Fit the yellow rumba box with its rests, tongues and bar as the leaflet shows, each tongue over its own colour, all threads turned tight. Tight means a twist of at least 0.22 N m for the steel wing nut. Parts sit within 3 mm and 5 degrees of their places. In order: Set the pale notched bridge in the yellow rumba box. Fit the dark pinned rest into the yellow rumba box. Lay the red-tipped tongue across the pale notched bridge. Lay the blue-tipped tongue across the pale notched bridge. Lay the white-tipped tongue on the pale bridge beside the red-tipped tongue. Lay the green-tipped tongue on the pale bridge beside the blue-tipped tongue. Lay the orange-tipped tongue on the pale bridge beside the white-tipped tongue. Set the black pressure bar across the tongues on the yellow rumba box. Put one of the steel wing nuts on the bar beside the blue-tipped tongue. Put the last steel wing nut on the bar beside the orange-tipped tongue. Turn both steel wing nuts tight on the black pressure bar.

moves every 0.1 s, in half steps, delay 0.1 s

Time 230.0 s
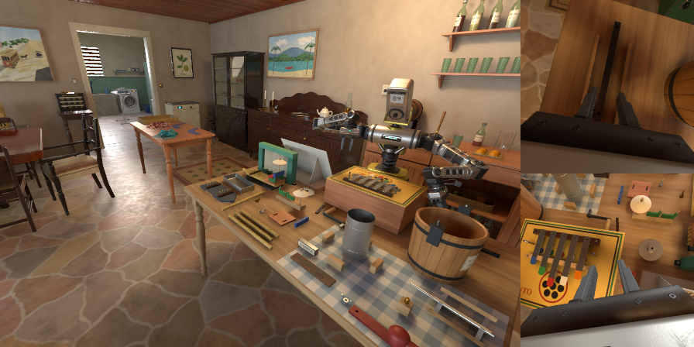C523 R630604598477583450410500543037e605583681 L732658500532587462423500436035e784611542

L553560442
L549562444
L534564461
L515562481498502500500
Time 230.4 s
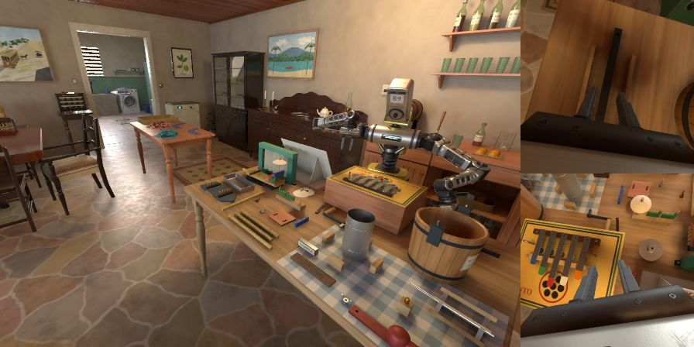C523 R630604598477583450410500543037e605583681 L743671489532587462424500435035e788614544

L503546495
L500528500
L500514500
hold
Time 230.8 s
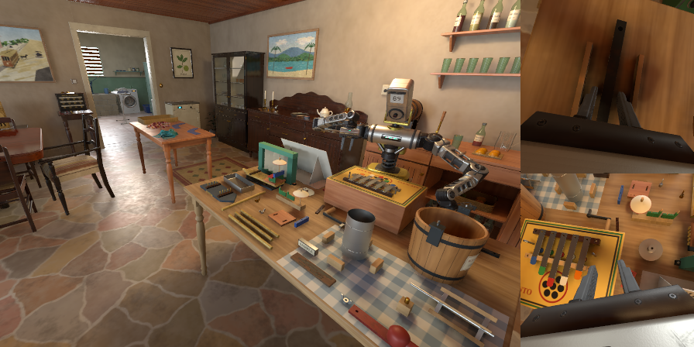C523 R630604598477583450410500543037e605583681 L744680487532587461423500436035e787617544

hold
L500498500500500500465
hold
hold
